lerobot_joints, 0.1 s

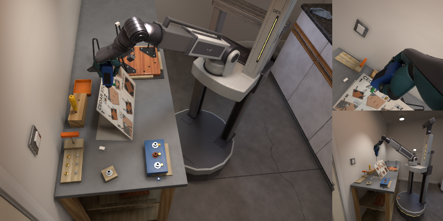R joints 11 121 167 -21 -87 29, 690 -179 456, 2 -3 -100, 71 -71 4, 36, tips 16 21 122, 21 72 123, 4 71 122, -13 70 120, -28 69 108. Torso joints 703. Base. Camera 1139 450 1192, -50 -36 -79, -65 76 7
{"j1.pos": 10.9, "j2.pos": 120.5, "j3.pos": 166.5, "j4.pos": -21.1, "j5.pos": -86.8, "j6.pos": 28.8, "grip.pos": 38, "thumb_x.pos": 15.7, "thumb_y.pos": 21.1, "thumb_z.pos": 121.6, "index_x.pos": 21.4, "index_y.pos": 71.8, "index_z.pos": 122.8, "middle_x.pos": 4.4, "middle_y.pos": 71.4, "middle_z.pos": 122.4, "ring_x.pos": -13.0, "ring_y.pos": 69.8, "ring_z.pos": 119.6, "little_x.pos": -27.8, "little_y.pos": 69.0, "little_z.pos": 108.0, "t1.pos": 703.1, "forward.pos": 0.0, "left.pos": 0.0, "turn_left.pos": 0.0}

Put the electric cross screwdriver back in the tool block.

{"j1.pos": 15.7, "j2.pos": 120.8, "j3.pos": 187.0, "j4.pos": -19.0, "j5.pos": -84.9, "j6.pos": 24.8, "grip.pos": 22, "thumb_x.pos": 19.0, "thumb_y.pos": 65.1, "thumb_z.pos": 101.3, "index_x.pos": 20.0, "index_y.pos": 49.0, "index_z.pos": 116.7, "middle_x.pos": 5.0, "middle_y.pos": 53.6, "middle_z.pos": 115.5, "ring_x.pos": -12.2, "ring_y.pos": 62.4, "ring_z.pos": 117.9, "little_x.pos": -27.9, "little_y.pos": 69.0, "little_z.pos": 108.0, "t1.pos": 703.3, "forward.pos": 0.1, "left.pos": -0.2, "turn_left.pos": 0.0}
